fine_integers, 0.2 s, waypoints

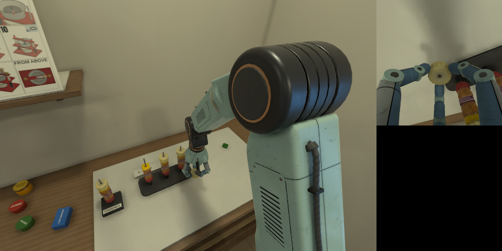R 417 -42 114, 1 0 -100, 81 59 1, 35, tips 0 -25 147, 23 13 147, -22 13 147. Base. Camera 47 172 695, 71 -35 -61, -44 -90 0
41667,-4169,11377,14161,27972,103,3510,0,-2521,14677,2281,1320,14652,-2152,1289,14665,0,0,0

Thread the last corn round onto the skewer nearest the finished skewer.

42025,-638,15477,12934,28566,104,2037,0,-1673,14378,1327,766,14247,-1216,641,14275,-13,1,1
